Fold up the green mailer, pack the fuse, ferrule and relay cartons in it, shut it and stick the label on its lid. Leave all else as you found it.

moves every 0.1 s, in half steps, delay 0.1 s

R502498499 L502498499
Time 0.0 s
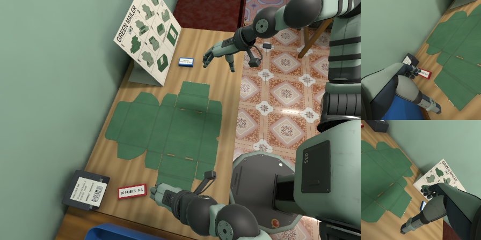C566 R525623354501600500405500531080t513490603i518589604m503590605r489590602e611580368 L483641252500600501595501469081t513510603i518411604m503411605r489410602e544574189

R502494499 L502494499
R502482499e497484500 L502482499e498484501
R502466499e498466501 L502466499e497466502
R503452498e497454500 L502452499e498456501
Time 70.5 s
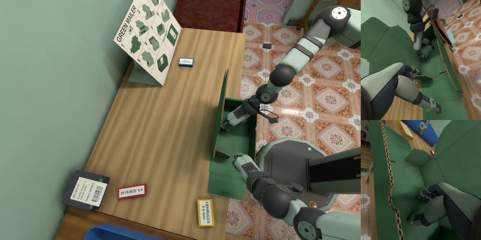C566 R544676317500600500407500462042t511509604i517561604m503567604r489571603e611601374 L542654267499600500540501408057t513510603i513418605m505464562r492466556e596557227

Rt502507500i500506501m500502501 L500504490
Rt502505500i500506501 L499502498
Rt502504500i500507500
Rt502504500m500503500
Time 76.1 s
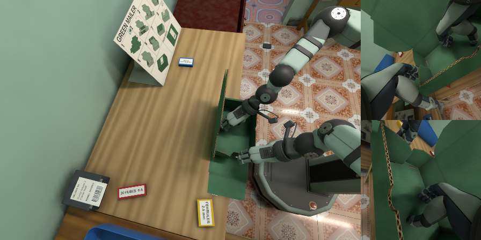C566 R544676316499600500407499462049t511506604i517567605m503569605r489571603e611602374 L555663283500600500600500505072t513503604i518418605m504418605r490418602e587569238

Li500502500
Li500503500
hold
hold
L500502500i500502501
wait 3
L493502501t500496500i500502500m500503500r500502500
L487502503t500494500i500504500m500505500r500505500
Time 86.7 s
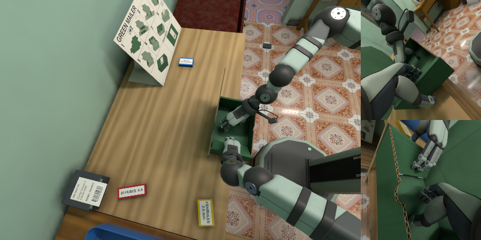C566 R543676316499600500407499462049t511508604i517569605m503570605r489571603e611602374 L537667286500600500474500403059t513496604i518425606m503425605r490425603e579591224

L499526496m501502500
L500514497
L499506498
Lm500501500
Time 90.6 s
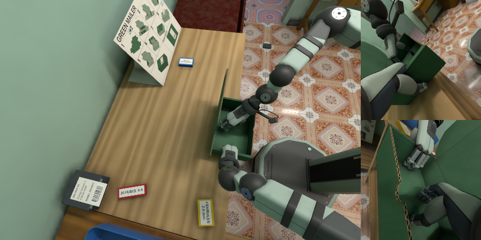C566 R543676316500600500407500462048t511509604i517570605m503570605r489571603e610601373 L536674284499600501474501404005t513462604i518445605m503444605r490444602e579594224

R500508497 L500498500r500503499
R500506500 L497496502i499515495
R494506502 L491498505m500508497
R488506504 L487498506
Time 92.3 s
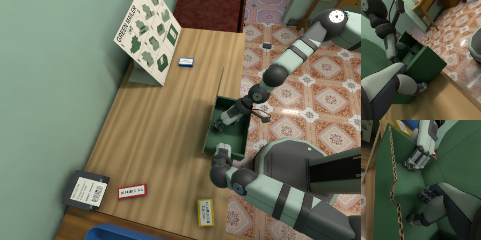C566 R538676317500600500407500462049t513507604i517570605m504569605r489571603e609601371 L530674285500600500474500403004t513462603i518446605m504445605r489444602e578596229

B508504501
L502498499 B517508502
B527512502
B535516503
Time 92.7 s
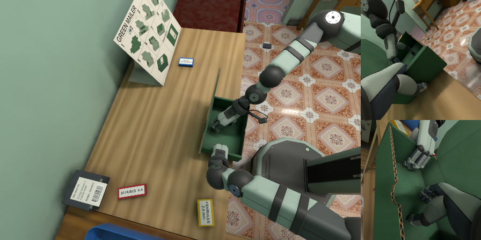C566 R529676315499600500408499462049t513507604i517570605m504569605r489571603e601602369 L521674283500600500475500403004t513462603i518446605m504445605r489444602e571597228

B541518503
B545520504
B548522504
B549523504
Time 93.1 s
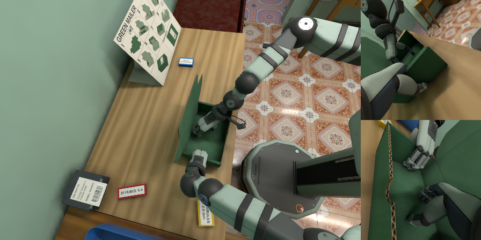C566 R510676310500600500408500461049t513508604i517570605m503569605r489571603e580601364 L503674277500600500475500403004t513462603i518446605m504445605r489444602e551596222

B548522504
B546521504
B542519504
B536516503
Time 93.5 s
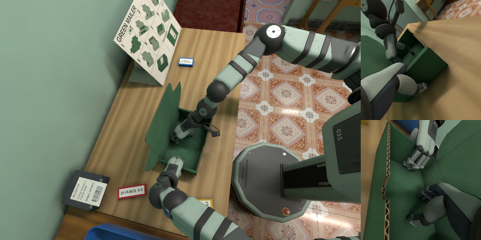C566 R485676302500600500409500460049t514508604i517570605m503569605r489571603e558601359 L479674270500600500477500403004t513462603i518447605m504445605r489443602e530596216

Lt505476487i499513496 B528513502
B519509502
B510505501
hold
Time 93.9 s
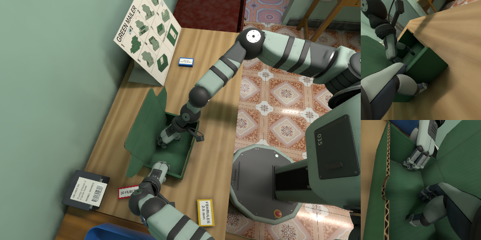C566 R478676300500600500409500459049t514508604i517570605m503569605r489571603e548601356 L471674268500600500477500403004t513462603i518447605m504445605r489443602e521596213

hold
hold
hold
hold
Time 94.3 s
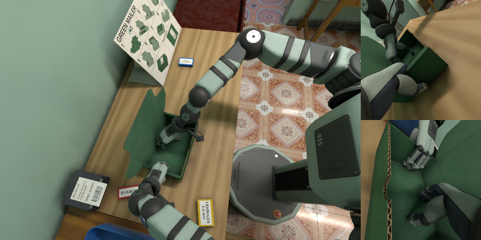C566 R478676300499600500409499459048t513509604i517570605m503570605r489571603e548601356 L472674268500600500477500403004t513462603i518447605m504445605r489444602e521596214

hold
hold
R501510502500500500500 L508490507t503487494i499506498m500504498r500502500
R501518502 L511482511t500499500i500500501m500501500r500501500
R504520502 L510468515t500500499i500499500m500499500r500499500
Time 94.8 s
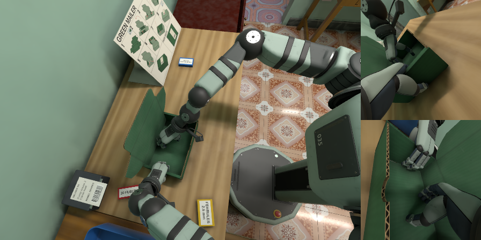C566 R478676300499600500409499459050t513506604i517569605m503568605r489571603e548602356 L472673268500600500478500403006t512465604i518447605m504445605r489444602e521595213

L506452518500498500500t500499499r500498500
R505520503 L505432516500488500500t501497498i500498499m500497500r500497500
L506418513502476499500t501495498i500498500
L503416508505468496500t501497498i500495500m500495500r500495500
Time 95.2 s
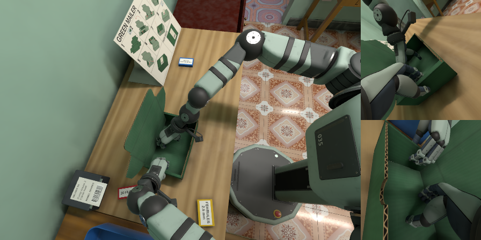C566 R477676300499600500409499459050t512506604i517569605m503569605r489571603e547602355 L473660270500600500487500401017t511473605i518445605m504443605r489442602e523587210

L502428503505466493500t502504498i500491500m500492500r500492500
L502446499507464489500t501512499i500489500m500490500r500489500
R505520503 L499458496508464488500t500516500i499489500m500490500r500490500
L498462491510466487500t500511501i499494500m500494500r500494500
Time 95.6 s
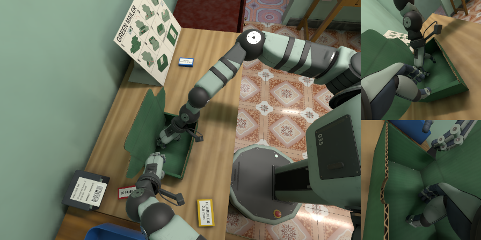C566 R478676300499600500409499459050t513506604i517570605m503569605r489571603e547602355 L474647270506600506513505401035t513481604i518434605m504433605r489431602e526582202

L498462491511466489500i500498500m500498500r500499500
L501464492511466489500i500501500m500501500
L501464492511466489500t500501500i500503500m500503500r500502500e511506466
L501464492510466487500m500503500r500503500
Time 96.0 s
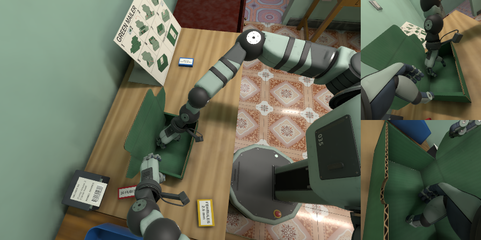C566 R478676300499600500409499459050t513506604i517570605m503569605r489571603e547602355 L474638268512598518541512410041t513487605i518433605m504432605r489430602e529582194

L499464493510466487500m500503500r500503500
L498462494511468489500r500503500
L498462494513468490500
L495458497513466490500
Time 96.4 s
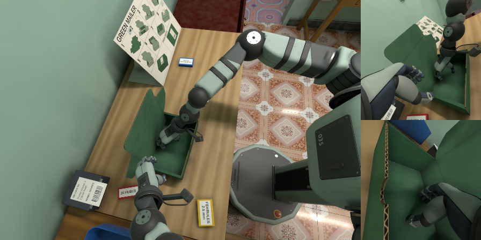C566 R478676300499600500409499459050t513506604i517570605m503569605r489571603e547602355 L473630267515594530564514424040t513487604i518434605m504434605r489433602e533582188

L491452502514466492500r500501500
L487446506516468495500
L479440509519470498500
L476436514520470499500
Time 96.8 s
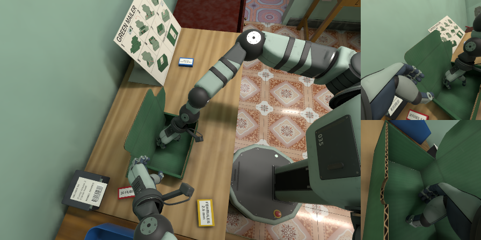C566 R478676300499600500409499459050t512506604i517570605m503569605r489571603e547602355 L470619268510590543578519441040t513487604i518434605m504434605r489434602e535580184

L472434517523470500500
L474434518524470501500
L471436518522470503500e496498508
L469440525522472505500e491498515
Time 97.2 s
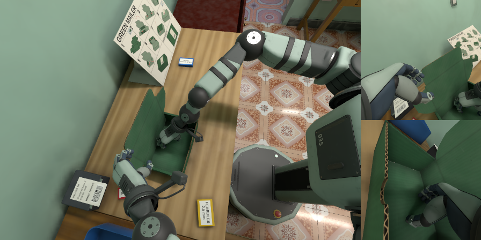C566 R478676300499600500409499459050t512506604i517570605m503569605r489571603e547602355 L463603273497580560590529467040t513487604i518434605m504434605r489434602e536579185

L463452534519474508500e486498524
L463482547513482513500
L467514552506492518500
L479518535
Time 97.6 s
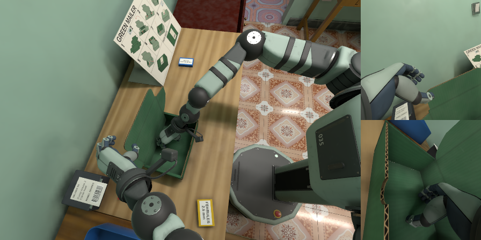C566 R478676300499600500409499459050t513506604i517570605m503569605r489571603e547602355 L456601282483573566589540479040t513487604i518434605m504434605r489434602e532580191

L492508512501500504500
hold
hold
hold
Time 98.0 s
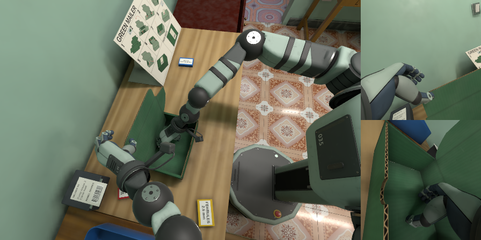C566 R478676300499600500409499459050t513506604i517570605m503569605r489571603e547602355 L455601283482573566589541479040t513487604i518434605m504434605r489434602e531580192

hold
hold
L498502501
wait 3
L502518506500504503500t500497500i500503500m500503500r500504500
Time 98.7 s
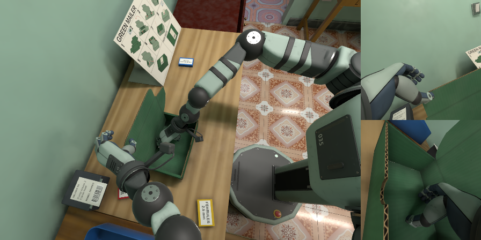C566 R478676300499600500409499459050t513506604i517570605m503569605r489571603e547602355 L455601283482573566589541479040t513487604i518434605m504434605r489434602e531581192

L505538509500508503500t500495500i500505500m500505500r500505500
L506546508501510502500m500505500r500505500
L506540508501510502500t500496500i500504500m500505500r500505500
L502526506t500496500i500504500m500505500r500505500
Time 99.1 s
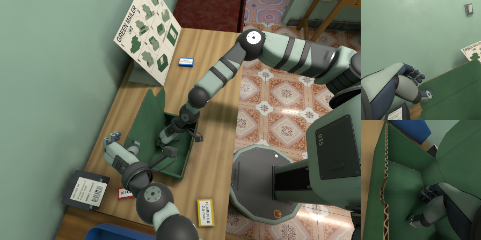C566 R478676300499600500409499459050t513506604i517570605m503569605r489571603e547602355 L456610285485572567587542473029t513482605i518440605m504441605r489440602e530585191

L500510503500502500500t500496500i500504500m500505500r500505500
Lt500496500i500504500m500505500r500505500
Lt500496500i500504500m500505500r500505500
Lt500495500i500504500m500505500r500505500
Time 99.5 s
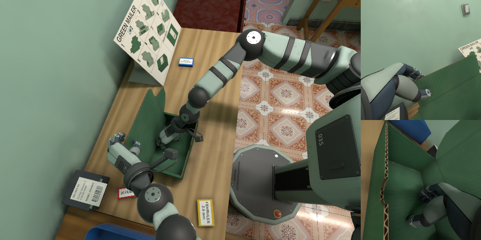C566 R478676300499600500409499459050t513506604i517570605m503569605r489571603e547602355 L456611285486572568586542473020t513478605i518444605m504446605r489446602e529586191

Li500504500m500505500r500505500
Lt500495500i500504500m500505500r500505500
Lt500495500i500504500m500505500r500505500
Lt500495500i500504500m500505500r500505500
